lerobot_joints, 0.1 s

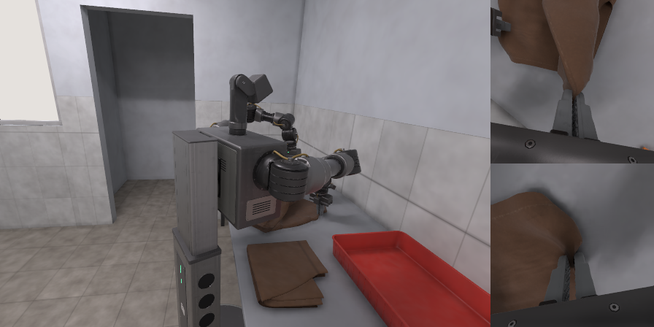R joints 89 -8 -114 63 -63 0 -26, 596 24 16, 18 3 -98, 17 -98 0, 9. L joints 113 36 -115 95 -66 15 -20, 590 259 197, 13 -15 -98, -16 97 -17, 4. Torso joints 714. Base. Camera -361 -717 638, 50 81 -30, 85 -52 4
{"right_j1.pos": 88.6, "right_j2.pos": -8.1, "right_j3.pos": -113.9, "right_j4.pos": 63.0, "right_j5.pos": -63.2, "right_j6.pos": 0.1, "right_j7.pos": -26.5, "right_grip.pos": 8, "left_j1.pos": 112.5, "left_j2.pos": 35.7, "left_j3.pos": -114.5, "left_j4.pos": 94.7, "left_j5.pos": -65.7, "left_j6.pos": 15.2, "left_j7.pos": -19.8, "left_grip.pos": 3, "t1.pos": 714.1, "forward.pos": 0.0, "left.pos": 0.0, "turn_left.pos": 0.0}

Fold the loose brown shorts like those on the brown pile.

{"right_j1.pos": 88.4, "right_j2.pos": -8.9, "right_j3.pos": -114.3, "right_j4.pos": 61.5, "right_j5.pos": -63.4, "right_j6.pos": 0.9, "right_j7.pos": -26.9, "right_grip.pos": 3, "left_j1.pos": 112.5, "left_j2.pos": 35.6, "left_j3.pos": -114.5, "left_j4.pos": 94.5, "left_j5.pos": -65.7, "left_j6.pos": 15.3, "left_j7.pos": -20.0, "left_grip.pos": 2, "t1.pos": 714.0, "forward.pos": -0.1, "left.pos": 0.0, "turn_left.pos": 0.0}
